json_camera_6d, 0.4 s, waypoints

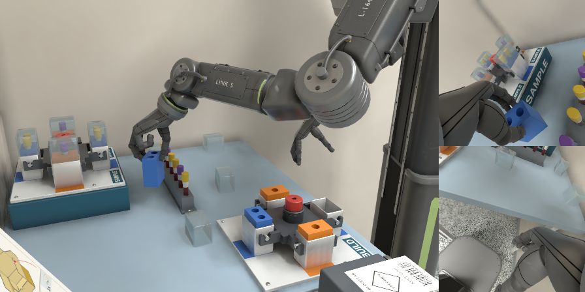R 272 27 1172, 39 91 12, -92 37 14, 81, tips 13 -10 103, 18 89 104, 3 90 105, -11 90 102, -24 88 86. L -146 21 892, 0 93 36, 99 6 -14, 28, tips 13 -19 104, 20 -59 105, 5 -59 105, -8 -33 49, -18 -33 44. Base. Camera 1287, 0 -93 -36
{"right": {"position": [0.272, 0.027, 1.172], "rotation": [-0.087, 0.161, -0.983, -0.918, 0.371, 0.141], "gripper": 0.081, "thumb": [0.013, -0.010, 0.103], "index": [0.018, 0.089, 0.104], "middle": [0.003, 0.090, 0.105], "ring": [-0.011, 0.090, 0.102], "little": [-0.024, 0.088, 0.086]}, "left": {"position": [-0.146, 0.021, 0.892], "rotation": [0.148, -0.352, 0.924, 0.989, 0.056, -0.137], "gripper": 0.028, "thumb": [0.013, -0.019, 0.104], "index": [0.020, -0.059, 0.105], "middle": [0.005, -0.059, 0.105], "ring": [-0.008, -0.033, 0.049], "little": [-0.018, -0.033, 0.044]}, "base": [0.000, 0.000, 0.000]}

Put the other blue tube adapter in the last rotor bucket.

{"right": {"position": [0.273, 0.027, 1.171], "rotation": [-0.085, 0.164, -0.983, -0.920, 0.366, 0.140], "gripper": 0.081, "thumb": [0.013, -0.010, 0.103], "index": [0.018, 0.089, 0.104], "middle": [0.003, 0.090, 0.105], "ring": [-0.011, 0.090, 0.102], "little": [-0.024, 0.088, 0.086]}, "left": {"position": [-0.107, -0.006, 0.868], "rotation": [0.486, -0.313, 0.816, 0.874, 0.171, -0.455], "gripper": 0.013, "thumb": [0.014, -0.036, 0.099], "index": [0.019, -0.049, 0.103], "middle": [0.004, -0.049, 0.102], "ring": [-0.008, -0.034, 0.048], "little": [-0.018, -0.034, 0.044]}, "base": [0.000, 0.000, 0.000]}
